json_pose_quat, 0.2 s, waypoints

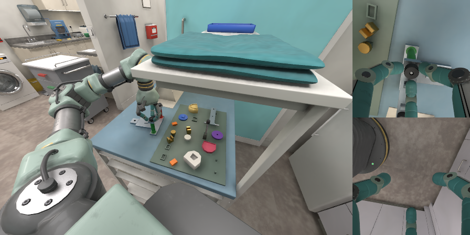R 234 -441 56, 0 0 -100, -3 -100 0, 70, tips 0 -43 147, 38 22 147, -37 21 147. L 384 390 117, 0 0 -100, -88 47 1, 27, tips 0 21 146, 19 -11 146, -18 -11 146. Base. Head 34 40. Camera 94 48 479, 63 43 -65, 56 -83 0
{"right": {"position": [0.234, -0.441, 0.056], "rotation": [0.001, 1.000, -0.017, -0.001], "gripper": 0.070, "thumb": [0.000, -0.043, 0.147], "index": [0.038, 0.022, 0.147], "middle": [-0.037, 0.021, 0.147]}, "left": {"position": [0.384, 0.390, 0.117], "rotation": [0.000, 0.514, -0.858, -0.003], "gripper": 0.027, "thumb": [0.000, 0.021, 0.146], "index": [0.019, -0.011, 0.146], "middle": [-0.018, -0.011, 0.146]}, "base": [0.000, 0.000, 0.000], "head": [0.599, 0.699]}

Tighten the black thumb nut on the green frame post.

{"right": {"position": [0.234, -0.440, 0.057], "index": [0.037, 0.022, 0.146], "middle": [-0.037, 0.022, 0.147]}, "left": {"position": [0.384, 0.390, 0.114], "rotation": [-0.001, 0.530, -0.848, -0.002], "middle": [-0.019, -0.011, 0.146]}}
